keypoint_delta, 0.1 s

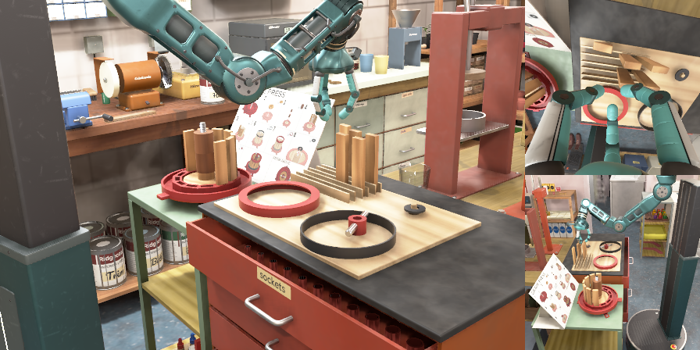R 146 293 1309, 2 100 1, 26 0 -97, 30, tips 0 -23 153, 20 12 152, -20 12 153. Base. Camera 481, -1 32 95, 100 4 0

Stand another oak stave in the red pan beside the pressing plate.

R524511485501500504491500493t500500500i500500500m500500500 B500500500
